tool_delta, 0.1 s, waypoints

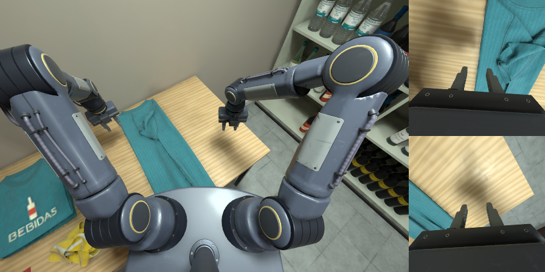R 112 629 401, 0 100 0, 100 0 1, 40. L -421 649 423, 0 100 0, 81 0 59, 40. Base. Head 0 60. Camera 1590, 0 87 49, 100 0 0

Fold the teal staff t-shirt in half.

R500499500500500500500 L497540500500500501500 B511497544 E502500
